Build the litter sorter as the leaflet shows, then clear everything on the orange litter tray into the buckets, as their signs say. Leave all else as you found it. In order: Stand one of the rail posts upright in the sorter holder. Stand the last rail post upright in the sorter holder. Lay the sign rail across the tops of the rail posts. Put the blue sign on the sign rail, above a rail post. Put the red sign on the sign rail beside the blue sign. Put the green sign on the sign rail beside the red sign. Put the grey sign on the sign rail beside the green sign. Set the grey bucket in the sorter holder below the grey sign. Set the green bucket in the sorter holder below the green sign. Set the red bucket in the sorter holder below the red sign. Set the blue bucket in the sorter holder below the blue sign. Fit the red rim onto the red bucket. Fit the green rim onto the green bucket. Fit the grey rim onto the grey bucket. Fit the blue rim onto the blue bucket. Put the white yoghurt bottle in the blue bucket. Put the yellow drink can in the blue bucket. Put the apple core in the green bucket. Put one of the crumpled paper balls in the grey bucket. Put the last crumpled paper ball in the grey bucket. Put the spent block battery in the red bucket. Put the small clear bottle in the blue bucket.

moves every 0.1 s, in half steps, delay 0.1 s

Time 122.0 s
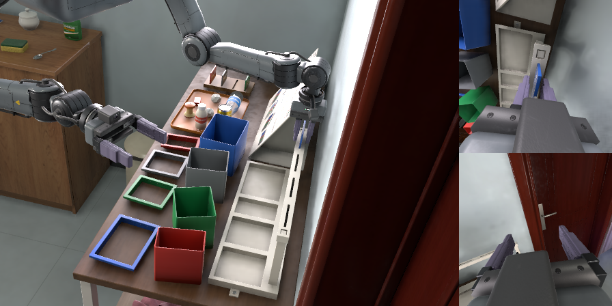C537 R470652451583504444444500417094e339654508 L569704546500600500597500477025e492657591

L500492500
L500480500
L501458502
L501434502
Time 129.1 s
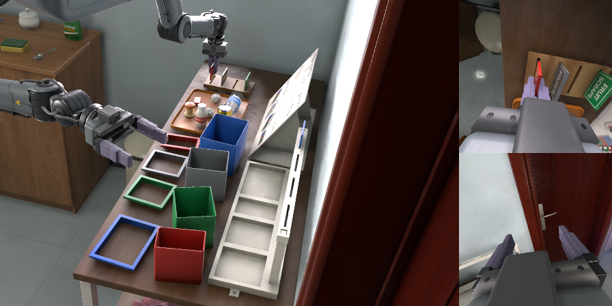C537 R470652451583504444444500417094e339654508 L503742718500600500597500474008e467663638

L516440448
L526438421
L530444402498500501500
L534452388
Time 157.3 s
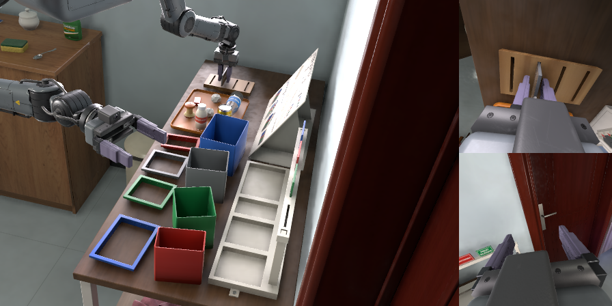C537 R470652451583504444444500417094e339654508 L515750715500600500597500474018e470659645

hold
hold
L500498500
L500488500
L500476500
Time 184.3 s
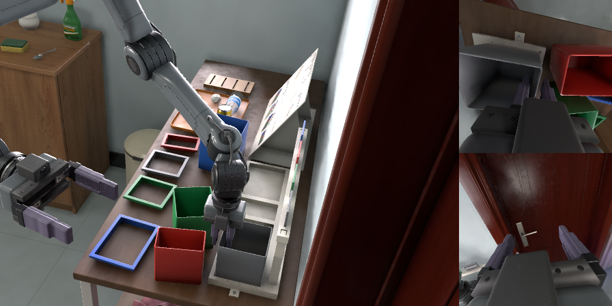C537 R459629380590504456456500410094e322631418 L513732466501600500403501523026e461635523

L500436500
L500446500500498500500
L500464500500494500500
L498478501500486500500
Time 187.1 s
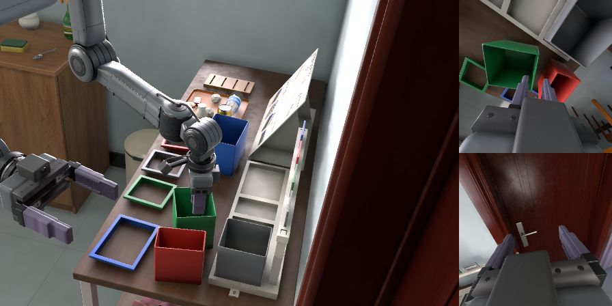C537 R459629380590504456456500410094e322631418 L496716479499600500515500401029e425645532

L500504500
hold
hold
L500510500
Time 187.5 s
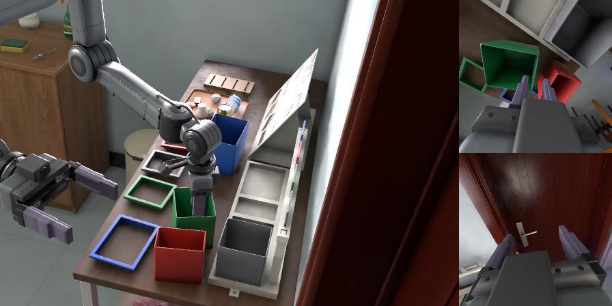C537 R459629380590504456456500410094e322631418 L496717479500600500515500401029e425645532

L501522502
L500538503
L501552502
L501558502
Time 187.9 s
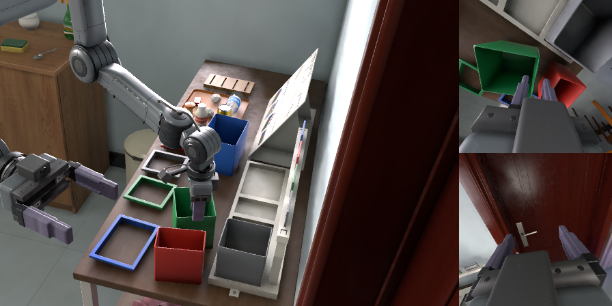C537 R459629380590504456456500410094e322631418 L496724480499600500515500401029e426645532

L500556500
L498540501
L498524501
L501512502
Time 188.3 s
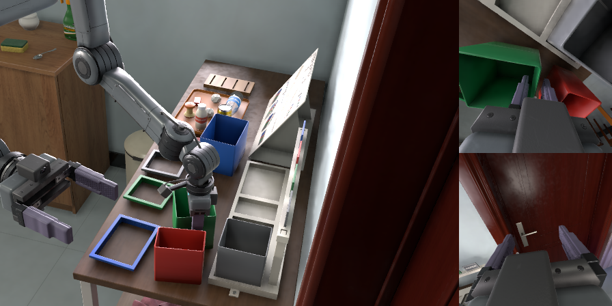C537 R459629380590504456456500410094e322631418 L496734480499600500515500401029e429645529

hold
hold
L500500500499500498471
hold
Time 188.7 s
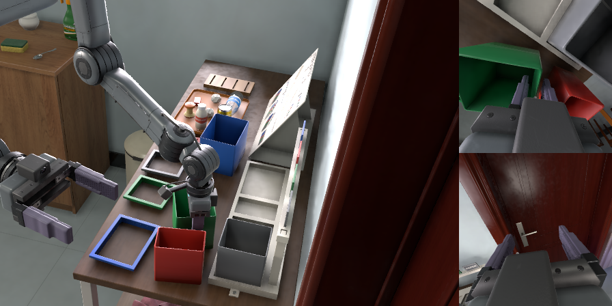C537 R459629380590504456456500410094e322631418 L496735480500600500515500401029e429645529

hold
hold
hold
hold
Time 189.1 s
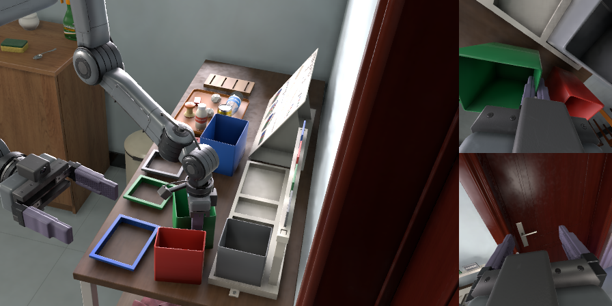C537 R459629380590504456456500410094e322631418 L496735480500600499515499401007e429645529

L500496500
L500484500
L500472500
L500468500
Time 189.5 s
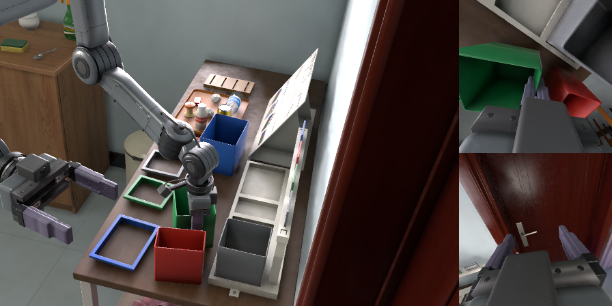C537 R459629380590504456456500410094e322631418 L496733480500600499515499401007e428645529

L500468500
L500478500
hold
hold
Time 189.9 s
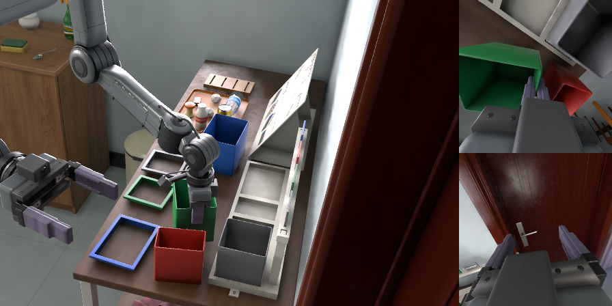C537 R459629380590504456456500410094e322631418 L496727480500600499515499401007e426645531

hold
L498488501503506500500
L494472505503514500500
L487456513502528499500
L478444518502542499500
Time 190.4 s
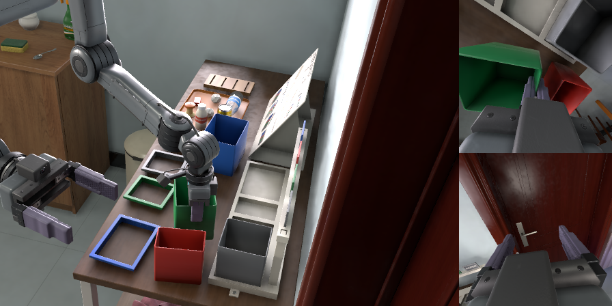C537 R459629380590504456456500410094e322631418 L496724480500600500509500400007e426645532

L478436524502552499500
L480432529502558499500
L491438539502560499500
L501448548503560500500
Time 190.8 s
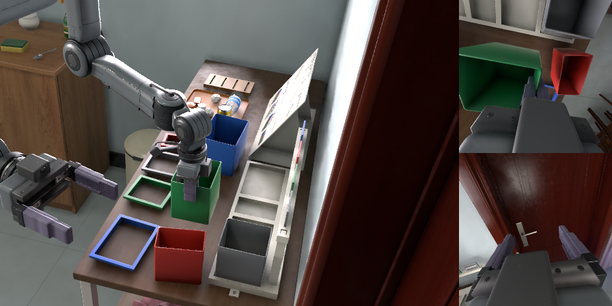C537 R459629380590504456456500410094e322631418 L491711485502600500471501404007e419645540

L512458555502562499500
L521466560502562499500
L529474557502560499500
L537482547500560497500
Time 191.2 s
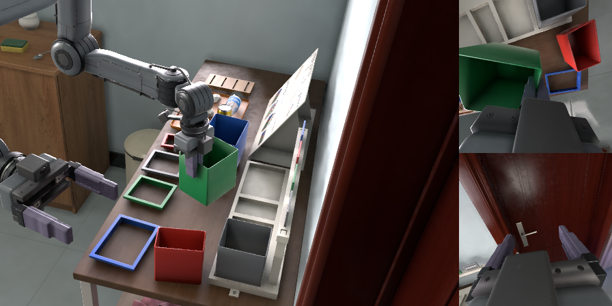C537 R459629380590504456456500410094e322631418 L493701497503600500431502428007e412645539

L546492530500562497500
L553500513500562497500
L557508494500560497500
L561520480499560496500
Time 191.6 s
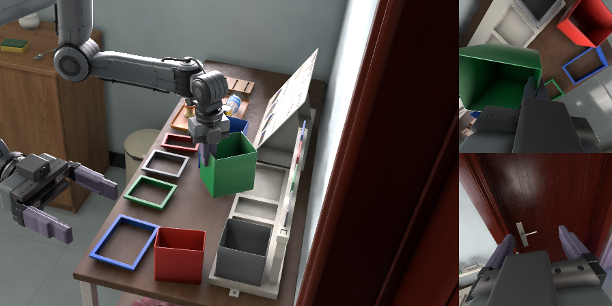C537 R459629380590504456456500410094e322631418 L503699504504600497405503468007e417645531

L562540472497558497500
L558560470499550498500
L543578477499538498500
L527586488499524498500
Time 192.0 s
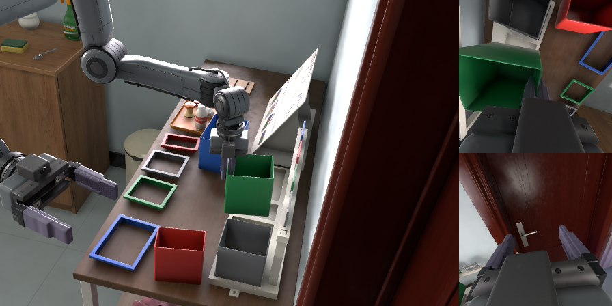C537 R459629380590504456456500410094e322631418 L516708499503600495401504511007e435644534

L512574495499512498500
L504552499
L500530500
L498518501
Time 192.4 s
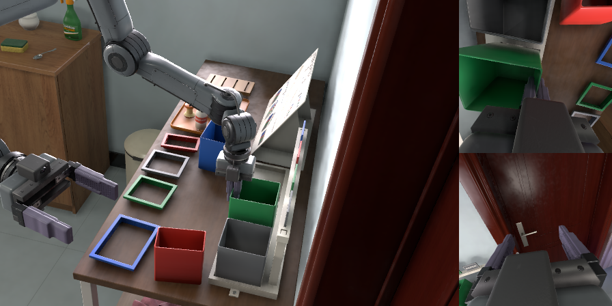C537 R459629380590504456456500410094e322631418 L520724497503600494403504523007e446642540

L500508500
L501504502
hold
L500500500
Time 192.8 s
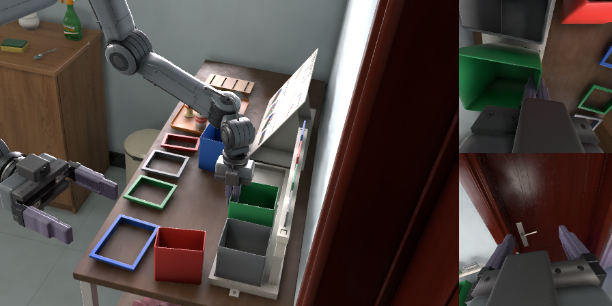C537 R459629380590504456456500410094e322631418 L520726497503600494403504523007e446641541

hold
L500498500499500498500
hold
L500500500
hold
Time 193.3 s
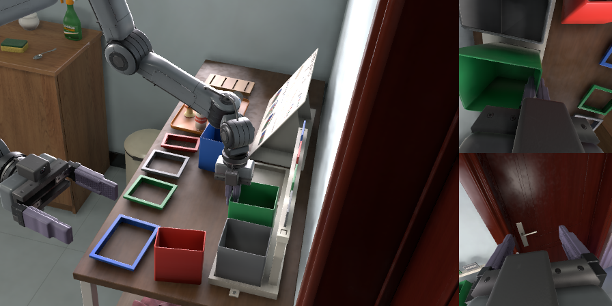C537 R459629380590504456456500410094e322631418 L520726497504600493403505522007e446642541

L500506500
L500510500500500497500
L499512498
L499510498
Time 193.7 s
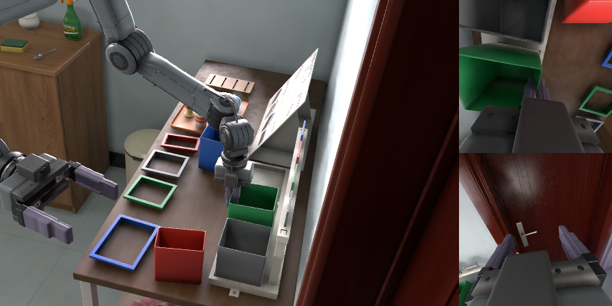C537 R459629380590504456456500410094e322631418 L519728497504600493403506522007e446641541

L498506504
L495502509
L497504505504500502500
L502506499508500504500
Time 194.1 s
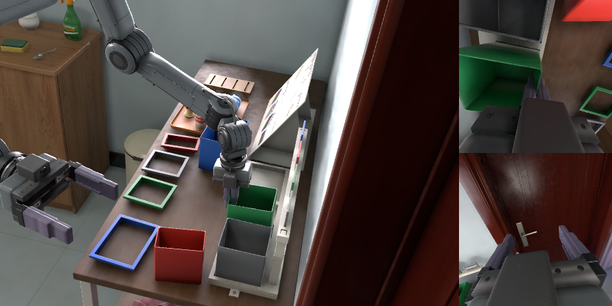C537 R459629380590504456456500410094e322631418 L519729498505600493403506522007e446641542

L503508495509500505500
L503508497508500504500
L503508497
L502510499501500502500
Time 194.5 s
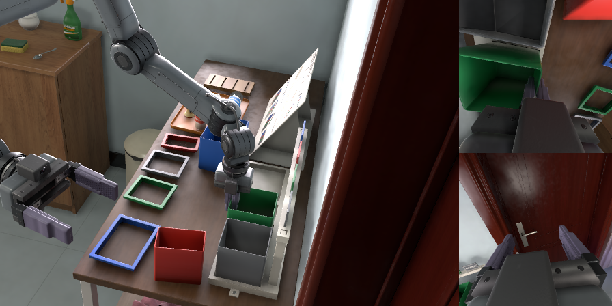C537 R459629380590504456456500410094e322631418 L519731497502600500403502523007e450640540

L503510497
L502510496
hold
hold
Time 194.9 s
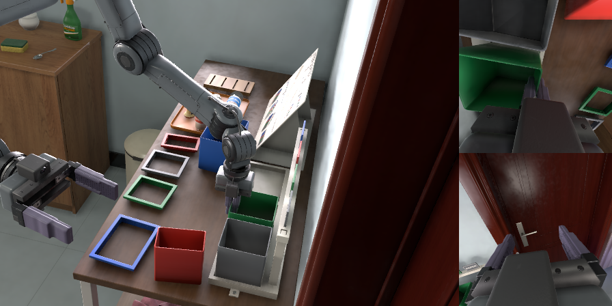C537 R459629380590504456456500410094e322631418 L520734496501600500403501523007e452640538

L500502500
hold
L500502500500500500519
hold
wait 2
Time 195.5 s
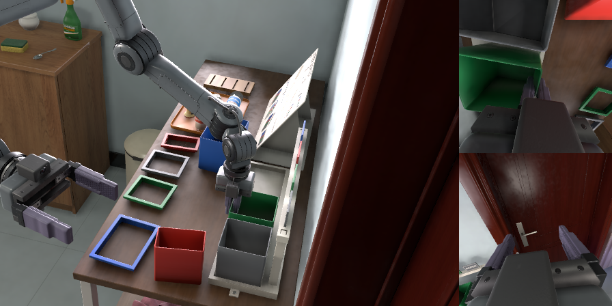C537 R459629380590504456456500410094e322631418 L520734496501600500403501523018e452640538

L500500500
hold
L500498500
L500486500
L500472500
L499450498
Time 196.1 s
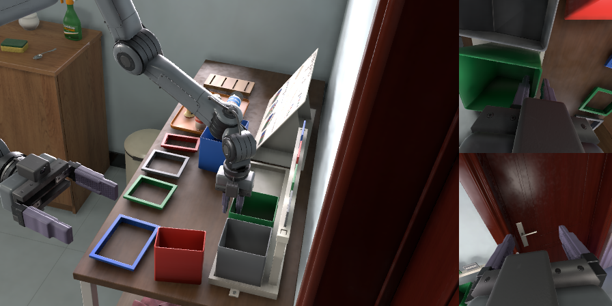C537 R459629380590504456456500410094e322631418 L520732496501600500403501523026e452640538

L499436498
L497446497
L492466494500498500500
L470480476
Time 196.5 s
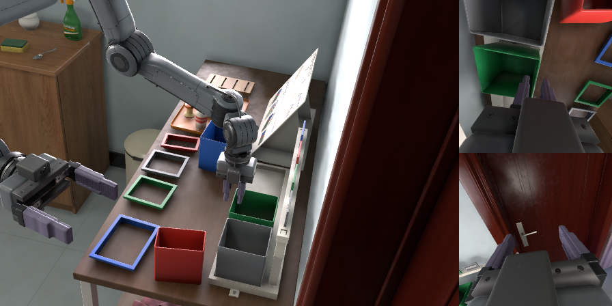C537 R459629380590504456456500410094e322631418 L520721496501600500403501523026e447641538

L450486458501496502500
L433490444501492502500
L427492441500492500503
L439496452500492500500
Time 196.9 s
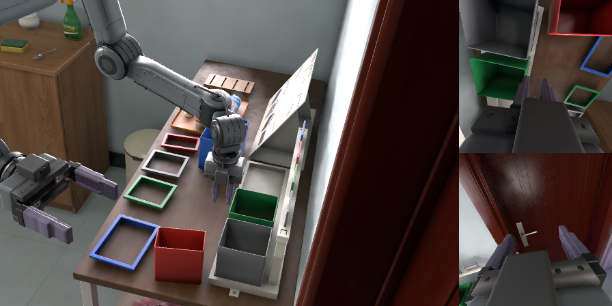C537 R459629380590504456456500410094e322631418 L510717488501600500402501519026e439643536

L456498466501490502500
L466498471500490503500
L459498469498492501503
L439496455500494500500
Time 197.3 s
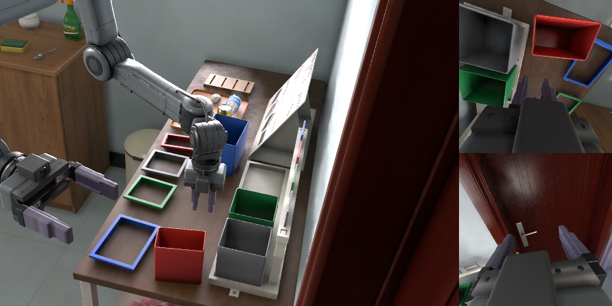C537 R459629380590504456456500410094e322631418 L499716479500600500401500512029e433644535

L420494442500494500500
L415494435500494500500
L420494439500494500500
L439500455
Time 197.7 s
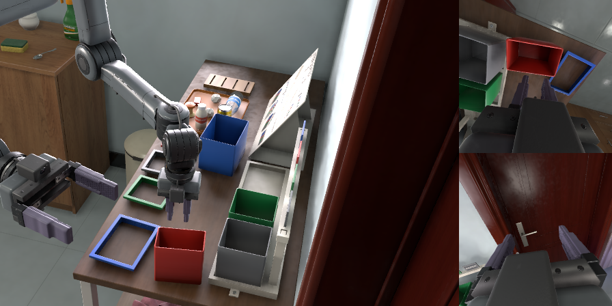C537 R459629380590504456456500410094e322631418 L485715469500600500400500508029e428645535

L460506471500498503500
L481510487
L495512494
L500510500500500500500
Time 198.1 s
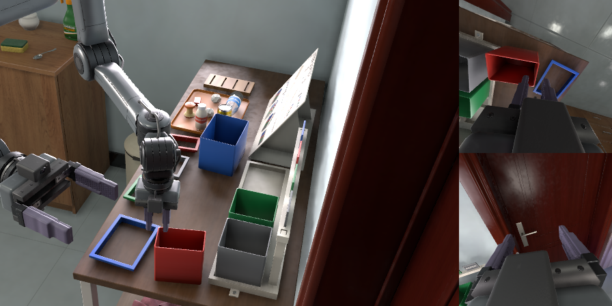C537 R459629380590504456456500410094e322632418 L473716460500600500400499505029e427645534

L500504500
L500502500
hold
hold
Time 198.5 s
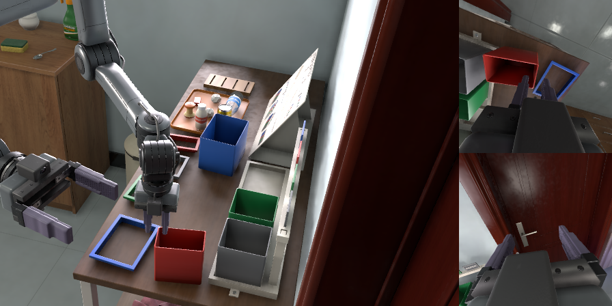C537 R459629380590504456456500410094e322631418 L473717459500600500400499505029e427645534

L500508500
L498520501
L500538503
L500552503499500498500
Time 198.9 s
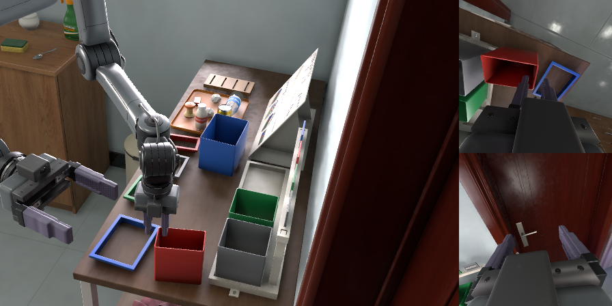C537 R459629380590504456456500410094e322631418 L473720460499600501400499505029e428645534

L498556501
L498554501
L500538500
L500524500
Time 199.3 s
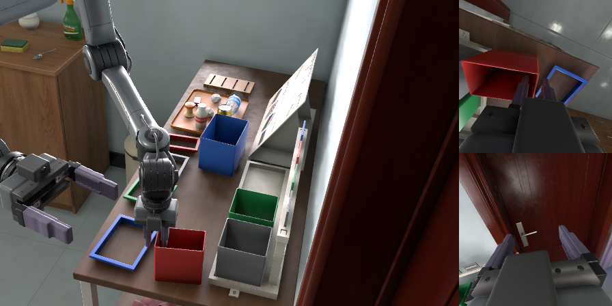C537 R459629380590504456456500410094e322631418 L473731460500600500400500505029e433644534

L501512502
hold
hold
L500500500500500500471
hold
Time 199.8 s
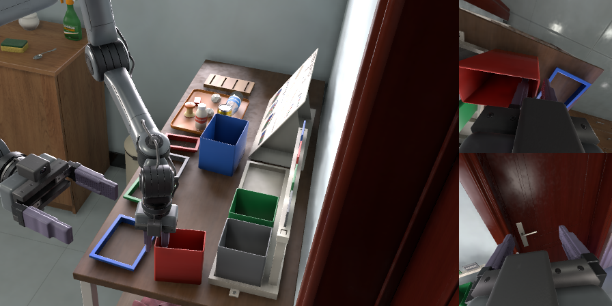C537 R459629380590504456456500410094e322631418 L473735460500600500400500505029e434644533

hold
hold
hold
hold
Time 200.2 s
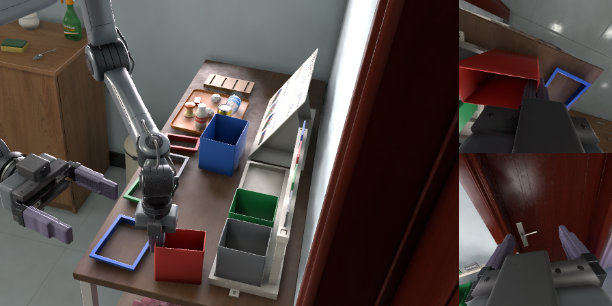C537 R459629380590504456456500410094e322631418 L473735460500600500400500505007e434644533

L500498500
L499484498
L499472498
L502466499
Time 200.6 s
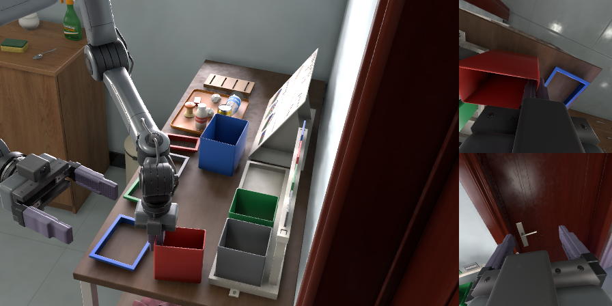C537 R459629380590504456456500410094e322631418 L472732460500600500400500505007e433644533

L501468502
L500480500
hold
L502498499
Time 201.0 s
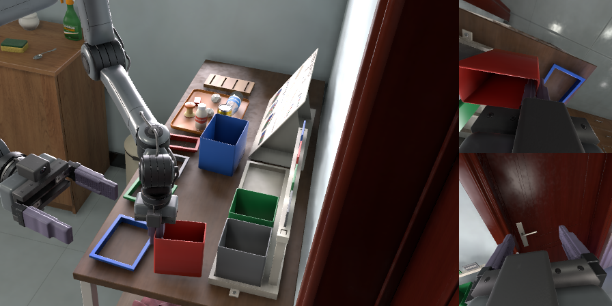C537 R459629380590504456456500410094e322631418 L472727460500600500400500505007e431645534

hold
L500496500
L500486503
L501472507
L504452523500502500500
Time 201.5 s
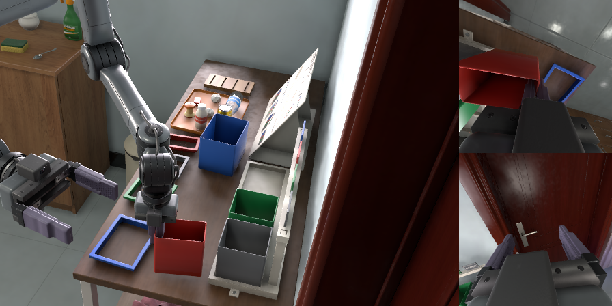C537 R459629380590504456456500410094e322631418 L473726460500600500400500505007e431645535

L506434545499504498500
L510430572497504500500
L514436592497504500500
L517444605499506498500
